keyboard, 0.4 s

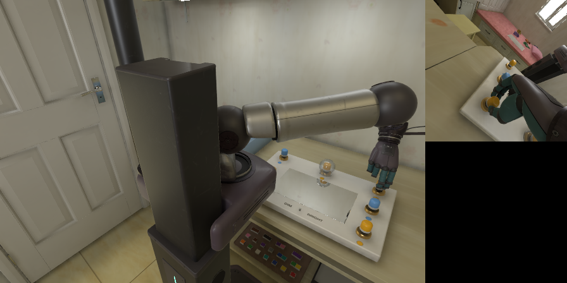R 545 533 600, 1 100 0, -54 0 -84, 18, tips 15 29 124, 23 62 124, 6 62 125, -10 43 56, -22 42 51. Base. Camera 606, -3 49 87, 100 5 0

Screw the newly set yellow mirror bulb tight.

> a1 e24 x15
